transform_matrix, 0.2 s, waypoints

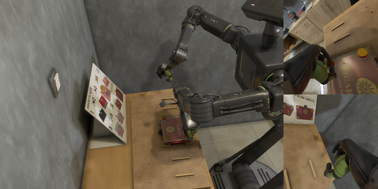R 442 -303 130, 0 0 -100, 64 -77 1, 21, tips 17 22 106, 17 72 108, 7 43 74, -10 41 65, -21 39 60. L 383 73 42, 0 0 -100, 22 -98 0, 8, tips 18 -30 106, 18 -63 108, 6 -44 63, -10 -41 57, -22 -41 52. Base. Camera 550 969 992, 2 -80 -59, -99 6 -11
right matrix: 0.769 0.639 0.005 0.442 0.639 -0.769 -0.003 -0.303 0.001 0.005 -1.000 0.130; gripper: 0.021; thumb: 0.017 0.022 0.106; index: 0.017 0.072 0.108; middle: 0.007 0.043 0.074; ring: -0.010 0.041 0.065; little: -0.021 0.039 0.060
left matrix: 0.975 0.221 -0.004 0.383 0.221 -0.975 0.000 0.073 -0.004 -0.001 -1.000 0.042; gripper: 0.008; thumb: 0.018 -0.030 0.106; index: 0.018 -0.063 0.108; middle: 0.006 -0.044 0.063; ring: -0.010 -0.041 0.057; little: -0.022 -0.041 0.052
base: 0.000 0.000 0.000

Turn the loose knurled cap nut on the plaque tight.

right matrix: 0.770 0.638 0.005 0.442 0.638 -0.770 -0.004 -0.303 0.001 0.007 -1.000 0.130; index: 0.016 0.072 0.108; middle: 0.007 0.044 0.073; ring: -0.010 0.041 0.066
left matrix: 0.960 -0.279 -0.001 0.384 -0.279 -0.960 -0.001 0.073 0.000 0.002 -1.000 0.042; gripper: 0.000; thumb: 0.018 -0.035 0.104; index: 0.019 -0.056 0.105; ring: -0.010 -0.041 0.056; little: -0.021 -0.041 0.052
